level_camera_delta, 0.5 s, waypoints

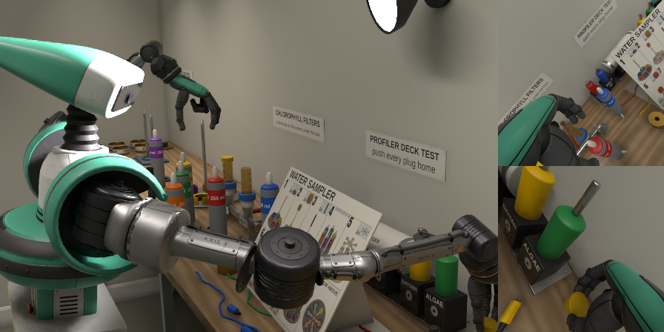R 412 562 1050, 1 100 -1, 63 1 77, 31, tips 15 22 124, 23 68 125, 6 69 125, -10 40 60, -21 40 54. L -147 269 1615, 0 100 0, -100 0 -7, 62, tips 16 -8 124, 24 -86 126, 6 -86 126, -10 -40 66, -21 -39 60. Base. Camera 623, -1 23 97, 100 4 0

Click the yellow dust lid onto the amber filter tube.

R484386523500516500485t502520495i499492498m500491497r500501496l500501497 L500500500t501500500i500500500m499499500r500500499l500500500
